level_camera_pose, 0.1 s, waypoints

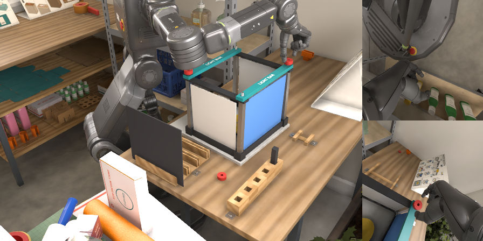R 334 539 1166, 0 100 0, 72 0 69, 28, tips 15 17 124, 15 76 125, 6 43 74, -10 40 66, -21 39 60. L -217 1240 1803, -10 68 73, -30 -72 63, 27, tips 15 -17 124, 15 -76 126, 7 -44 74, -10 -40 66, -21 -39 59. Base. Camera 1629, -3 56 83, 100 5 0
R584635541500600500572500569028t500500500i500500500m500500500r500500500l500500500 L446810701490568573470428563027t500500500i500500500m500500500r500500500l500500500 B500500500

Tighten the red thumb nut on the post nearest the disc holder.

R584638541500600500572500570027 Lt500499500i500500499r500500499
